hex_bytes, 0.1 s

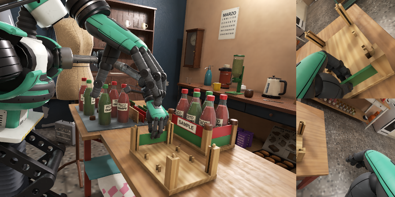R -37 68 348, -1 100 1, 99 1 -10, 96, tips 15 -12 123, 21 106 124, 4 106 125, -13 107 122, -28 104 102. L 37 300 723, -3 100 0, -50 -2 87, 2, tips 15 -39 124, 23 -56 125, 7 -56 125, -11 -43 56, -22 -42 51. Base. Camera 368, 1 21 98, 100 -6 0

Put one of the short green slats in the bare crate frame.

8008008008008008000008008008008008008008008008008008008008008008007FE7FD82A800800800FFF7F882780B8127DB80B7F67F3805800800800800800800800800800
